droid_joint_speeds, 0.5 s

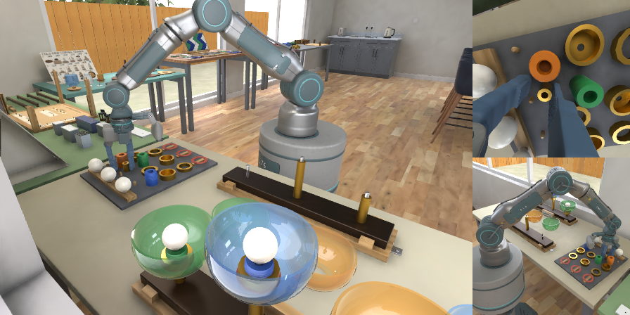R joints 11 49 84 0 47 -93, 656 -123 28, 0 0 -100, -99 14 0, 36. Torso joints 119. Base. Camera 737 805 484, -43 -79 -44, -88 47 1

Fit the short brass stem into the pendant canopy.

[0.00, 0.00, 0.00, 0.00, 0.00, -0.02, 0.87, 0.000, 0.000, 0.000, 0.000]
